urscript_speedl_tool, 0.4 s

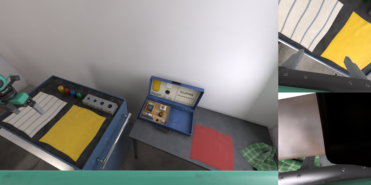R 757 744 39, 17 98 -7, -35 0 -94, 48. L -543 506 310, 0 100 0, 100 0 0, 110. Base. Head 0 49. Camera 829, 0 76 65, 100 0 0

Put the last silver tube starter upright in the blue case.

speedl(in_tool([-0.018, 0.005, 0.098, 0.00, 0.00, 0.00]), a=5) # right
rq_move(143) # right
speedl(in_tool([0.000, 0.000, 0.000, 0.00, 0.00, 0.00]), a=5) # left
rq_move(0) # left
set_base([0.000, 0.000, 0.000])
set_head([0.00, 0.00])
